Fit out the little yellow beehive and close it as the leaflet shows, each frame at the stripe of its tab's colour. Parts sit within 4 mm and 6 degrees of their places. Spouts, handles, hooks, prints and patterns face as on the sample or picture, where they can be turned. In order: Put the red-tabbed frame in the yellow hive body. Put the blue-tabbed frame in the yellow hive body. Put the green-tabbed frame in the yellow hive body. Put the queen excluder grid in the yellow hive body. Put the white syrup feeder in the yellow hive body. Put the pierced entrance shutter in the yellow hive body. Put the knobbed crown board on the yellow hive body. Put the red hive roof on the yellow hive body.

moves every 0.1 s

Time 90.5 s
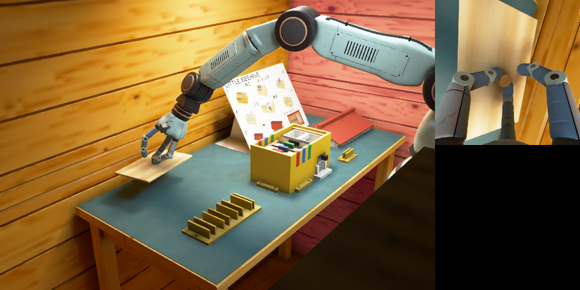C523 R450639564443582489443471577025t500483646i522513647m485510647e550546537

R530458505
R539466507500502499500
R546476508500502499500
R550484508500502499500
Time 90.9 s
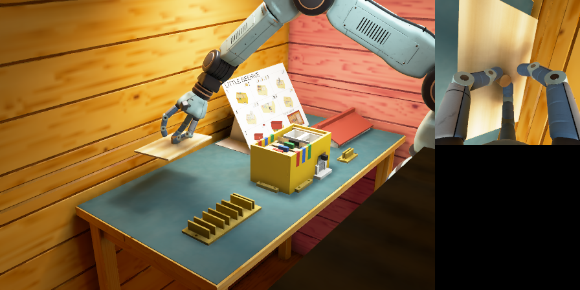C523 R467625567443582491445471578025t500483646i522513647m485510647e560524536

R552490508499502499500
R552495508499502500500
R554498509500502500500
R553500509500502499500
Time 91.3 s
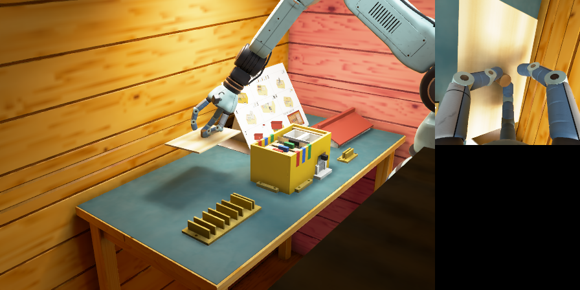C523 R490623570442581493448471580025t500483646i522513647m485510647e572511537

R554501509500502499500
R554501508500502499500
R554501508499502499500
R553501508499502499500
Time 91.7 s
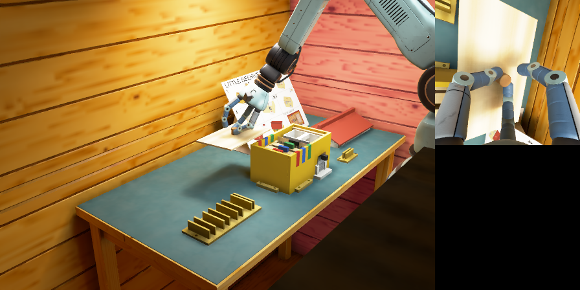C523 R513623573442582494451471582025t500483646i522513647m485510647e583504539

R553501509500503499500
R553500509
R553501508500502500500
R552502508500502500500
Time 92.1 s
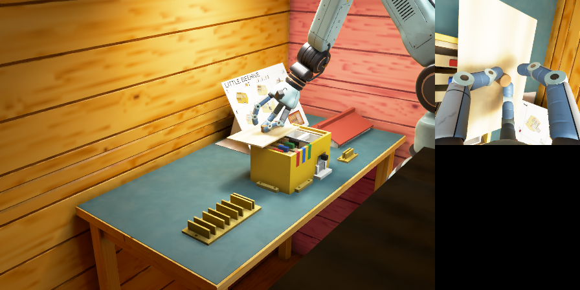C523 R536623577442581496454471584025t500483646i522513647m485510647e594498541

R550503508500502499500
R546503507
R534504505
R521505503
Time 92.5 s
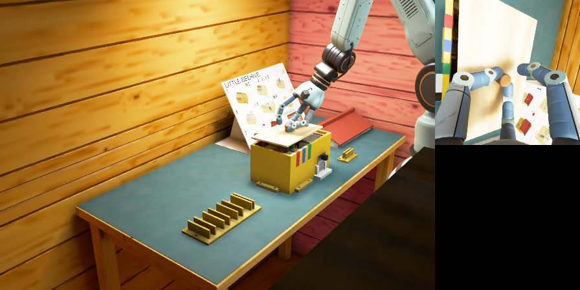C523 R553625579442581497455471584025t500483646i522513647m485510647e602497544

R510504502
R503503501
hold
hold
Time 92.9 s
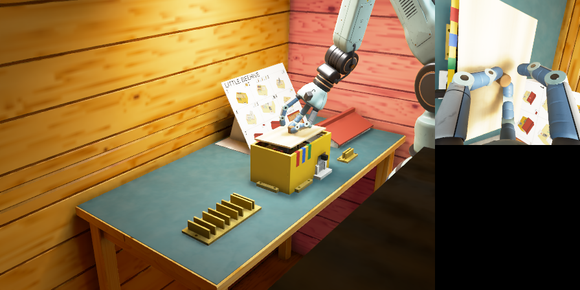C523 R555626580443582497455471584025t500483646i522513647m485510647e603497545

hold
R501501500501501499500
R501502499501502499500
R501502499502502499500
R501502499502502499500
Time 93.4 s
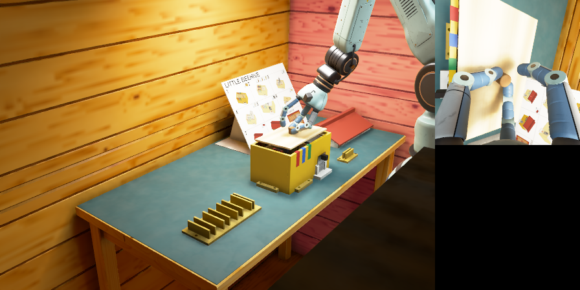C523 R555627579444583500456470585025t500483646i522513647m485510647e603497545

R500505499502502499500
R500507499
R500508500
R500508500
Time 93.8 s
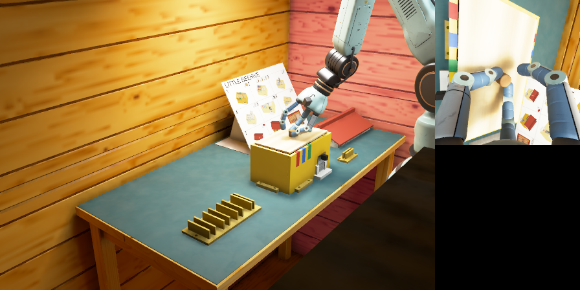C523 R555629579444583502457469585025t500483646i522513647m485510647e602498546

R500506500
R500504500
hold
hold
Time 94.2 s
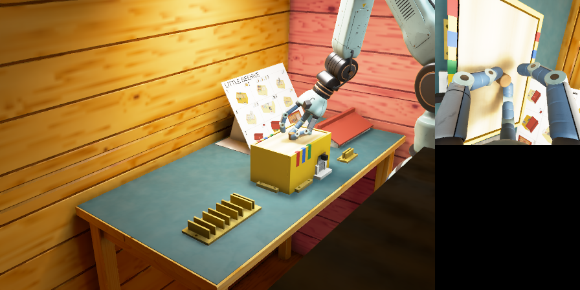C523 R555631579444583502457469585025t500483646i522513647m484510647e601499547

R500500500
hold
Rt500500501m500499500
hold
R500499500t500499500i501501500m499500500
R500499500t500497499i503502500m498501500
R500498500i501501500m497501499
R500492500i498499500
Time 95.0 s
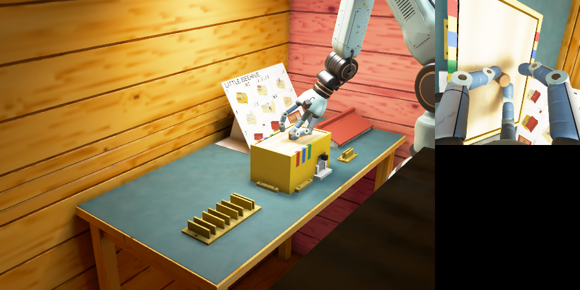C523 R555631579444583502457469585030t500480646i524514647m482512647e601499547

R501486502t500497500m496502500
R507481511m497501500
R515478523500499498500t500497501m498500500
R523486535500498496500
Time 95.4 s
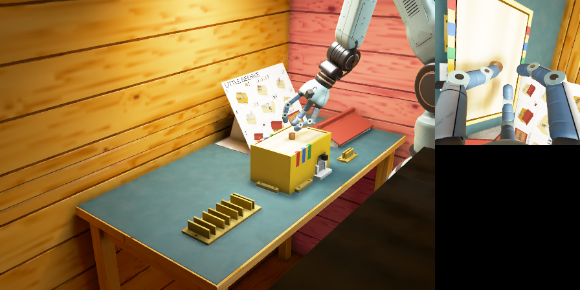C523 R559623584445584502457469585032t500477646i521512647m479513647e605495543

R527495542501497493500
R528500545501497492500
R528500545501497491500
R529500545501496491500
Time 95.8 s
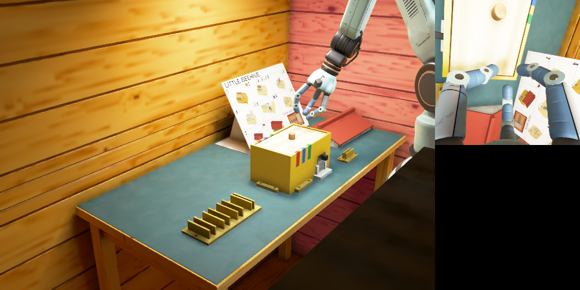C523 R571622603454589500450474582032t500476647i521512647m479512647e610498550

R528500545501496491500
R528500545502497490500
R528500544502497490500
R529500544501497491500
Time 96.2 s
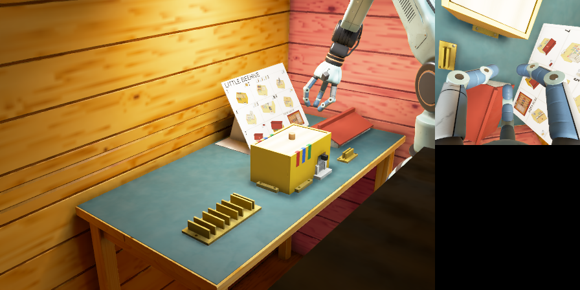C523 R584622622467594499442480579032t500476647i521512647m479512647e613505559

R529500545501496491500
R528501544502496491500
R528501545502497491500
R528503544501497491500
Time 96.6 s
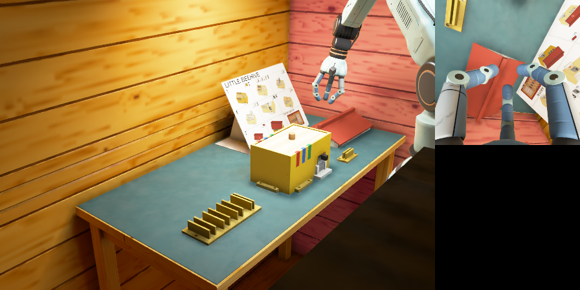C523 R597622641480598499436488576032t500476647i521512647m479512647e616515569

R528506544501496490500
R526513542502496491500
R525520540502497491500
R520530532502497492500
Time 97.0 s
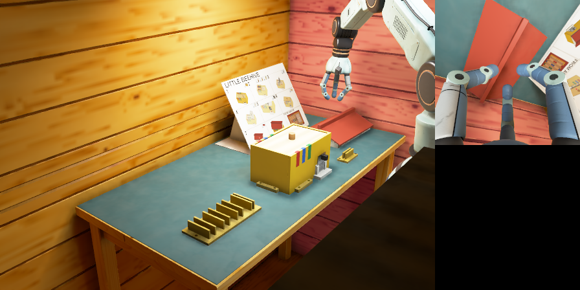C523 R610627660494600499430496572032t500476647i521512647m479512647e619532580

R514536524501498494500
R507532514501499497500
R503525505
R500514501
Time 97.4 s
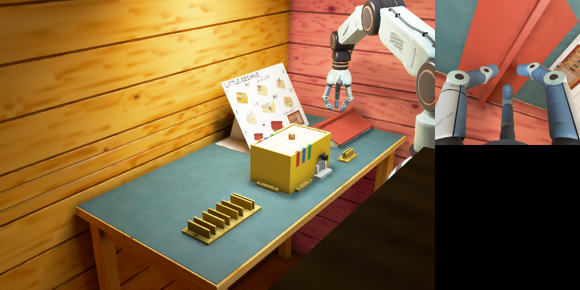C523 R614640667499600500429500570032t500476647i521512647m479512647e620547586

R500507500
hold
R500501500500500499500
hold
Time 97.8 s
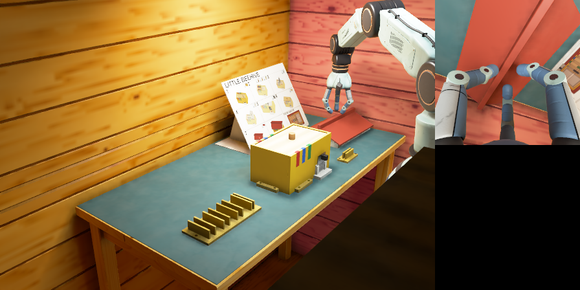C523 R614642667500600500429500570032t500476647i521512647m479512647e620548586

R499500500
R499501500
R499506500501499500500
R500512500
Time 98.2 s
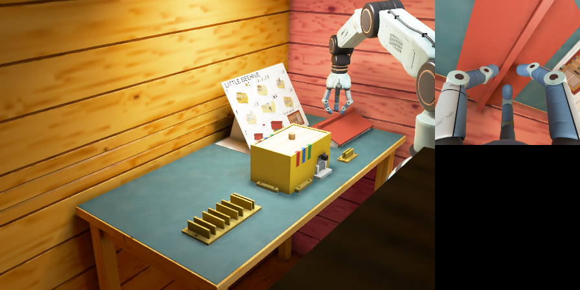C523 R614643667500600500429500570032t500476647i521512647m479512647e619548587

R500515500
R500514500
R500509500
hold
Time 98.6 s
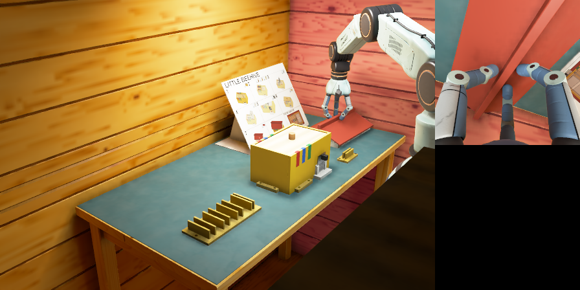C523 R614649667500600501428500570032t500476647i521512647m479512647e619551587

hold
Rt500506500i495497500m505497500
Rt500512500i489494500m510494500
Rt500507500i494496500m506496500
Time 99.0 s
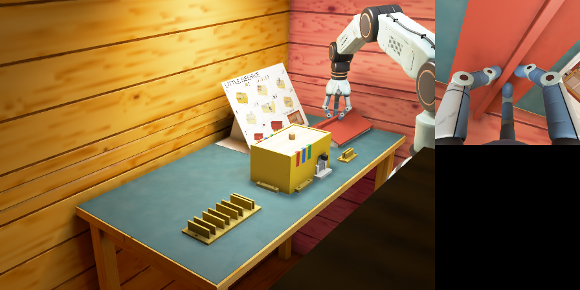C523 R614649667500600501428500570020t500482647i516509647m484509647e619551587

Rt500505497i492496496m507496496
Rt500510493i487492491m513492491
Rt500517490i481488486m519488486
Rt500519489i483488487m517488487
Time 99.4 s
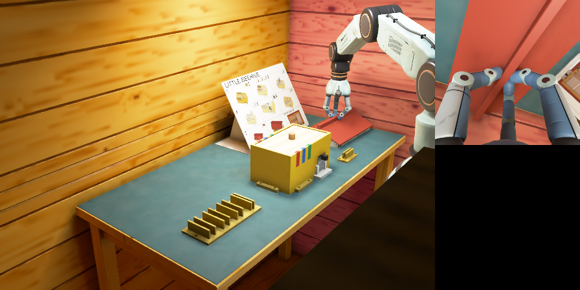C523 R614649667500600501428500570008t500483646i506507642m493507642e619551587

Rt500519489i489488491m512488491
Rt500521489i489487492m511487492
hold
Rt500521488i490486491m510486491
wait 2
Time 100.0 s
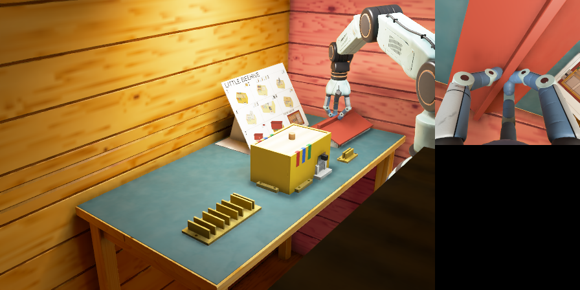C523 R614649667500600501428500570007t500483646i506507643m494507643e619551587

Ri491485491m509485491
R500498500
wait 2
Rt500521488i492484491m508485492
hold
R500496499
R500492499i493484492m506484492
R500483500
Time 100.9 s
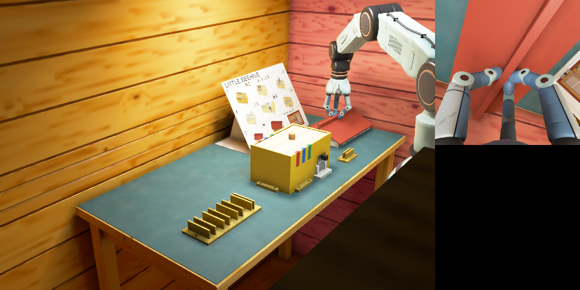C523 R614647667500600501428499570007t500483646i507506643m494506643e619550587

R500472500t500522487i494484492
R499461498
R497452495t500523487i495484493m505485493
R494449491
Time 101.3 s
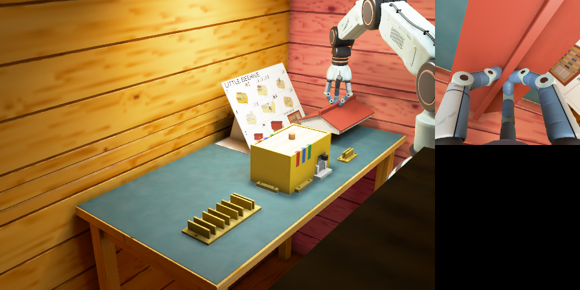C523 R613632666500600501428499570007t500482646i506506643m493506643e619540584

R490450485
R485455477i496484493m504484494
R480462470499499500500
R476469465
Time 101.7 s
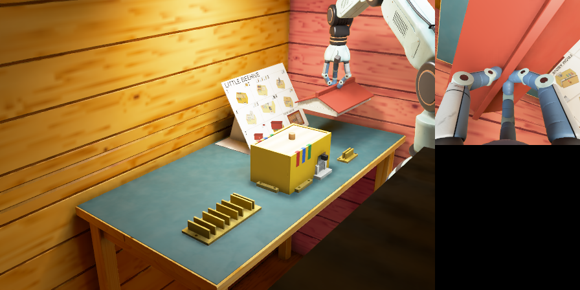C523 R607613656500600501428499569007t500482646i507505643m493505643e616523575

R473477460
R472485458
R470491456
R470495456499499500500
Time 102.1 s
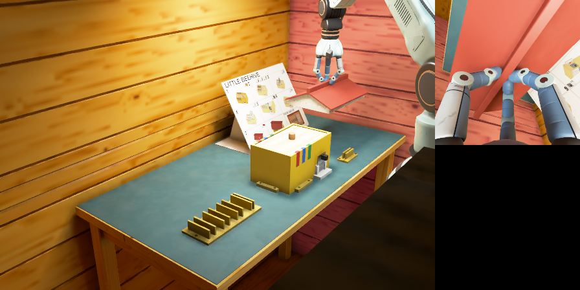C523 R595607639500600501428499569007t500482646i507505643m493505643e610508561

R470497455t500524485i497484493m503484493
R470498455
R470498455
R469498455
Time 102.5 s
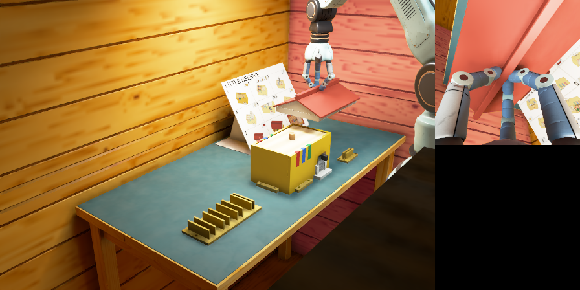C523 R582606619500600501427500569007t500482646i507505643m493505643e605499549

R470499456
R470500455499499500500
R470500454
R470502455
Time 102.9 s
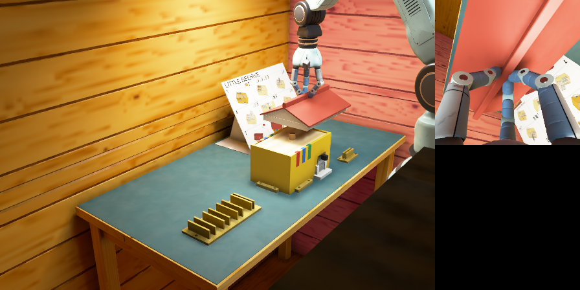C523 R568606600501600500427500568007t500482646i507505643m493505643e602493538

R472506457
R475510463
R480513471
R487513480
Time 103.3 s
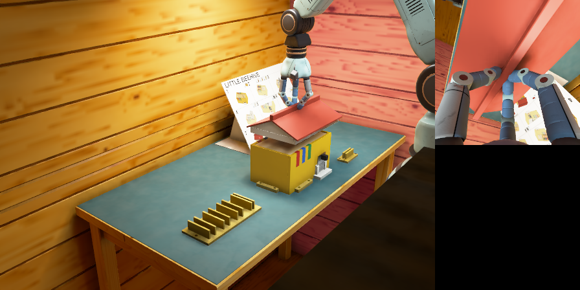C523 R557611583501600500427500568007t500482646i507505643m493505643e597492532

R493511489
R497507496
R499503499
Rt500525485i498485494m502485494
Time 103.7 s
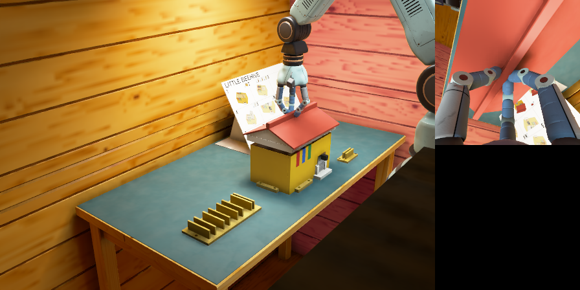C523 R555615580500600500427500568007t500482646i507505643m493505643e595493532

hold
hold
R500503500501499500500
R500506500
R499507500
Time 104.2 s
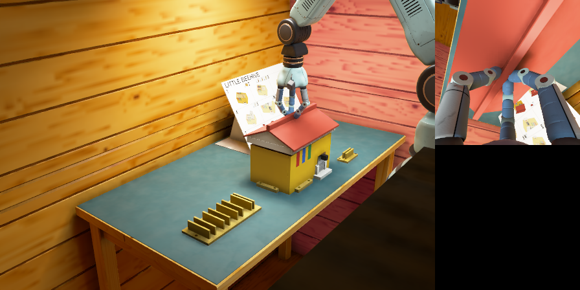C523 R555616580500600501426500567007t500482646i507505643m493505643e595494532

R500507499
R500507499
R500507500
R500505500
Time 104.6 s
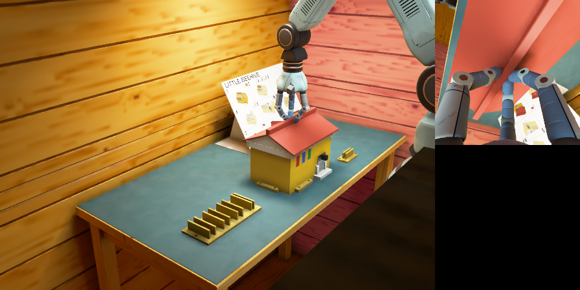C523 R555620580500600501426500567007t500482646i507505643m493505643e593495534

R500503500
R500501500
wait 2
Rt500514494i497495498m503495498
Rt500501500i499500500m501500500
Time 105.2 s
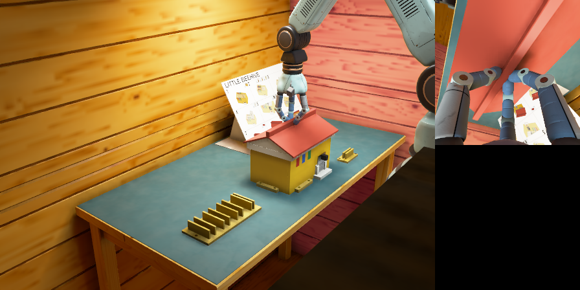C523 R555621580500600501426500567008t500482646i507506643m493506643e593495534

R500498500t500498500i502501500m498501500
R500497500t500496500i504501500m496501500
R500491500t500495500i509503501m491503501
R500482500t500494500i512505502m488505502
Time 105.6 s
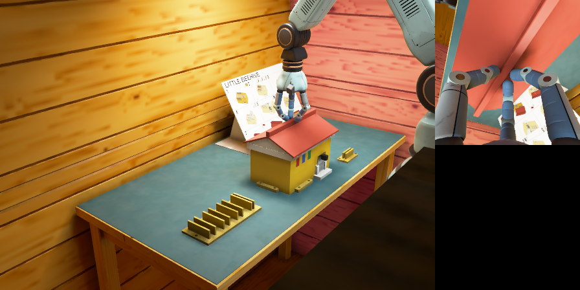C523 R555618580500600501426500567019t500477646i512508644m488508644e594495533

R500467500t500497500i510505503m490505503
R500457499t500501500i506503502m494503502
R501461500t500502500
R501475500
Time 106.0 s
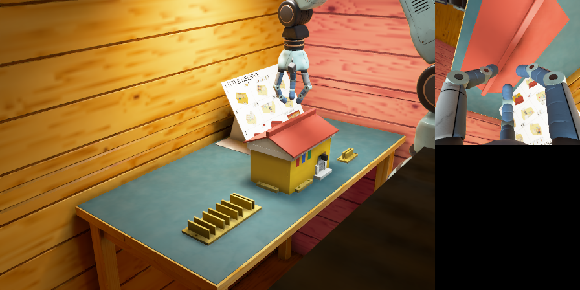C523 R556602580500600501426499567030t500476646i520512646m480512646e600489527

R500488500
R499496501i501500500m499500500
hold
R500500500
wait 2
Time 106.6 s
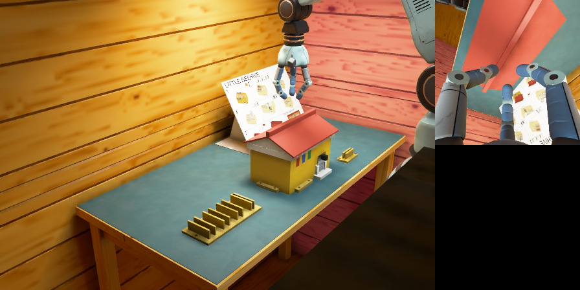C523 R555600580500600501426500567031t500476646i521512646m479512646e601488526

hold
R500501500
hold
hold
hold
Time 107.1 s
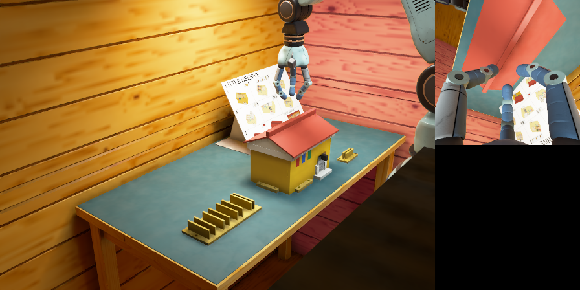C523 R555600580500600501426500567031t500476646i521512646m479512646e601488526

hold
hold
hold
hold
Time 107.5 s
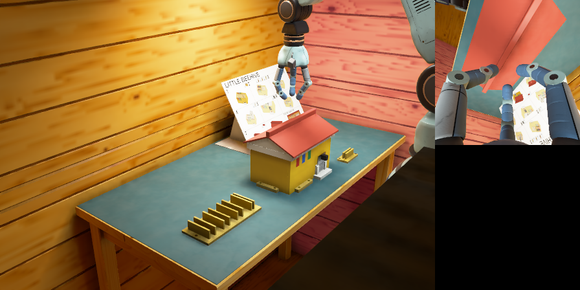C523 R555600580500600501426500567031t500476646i521512646m479512646e601488526

hold
hold
hold
hold
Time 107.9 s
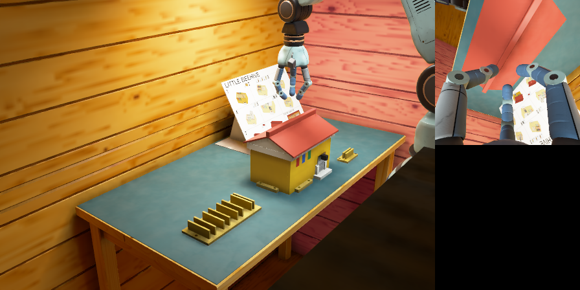C523 R555600580500600501426500567031t500476646i521512646m479512646e601488526

done
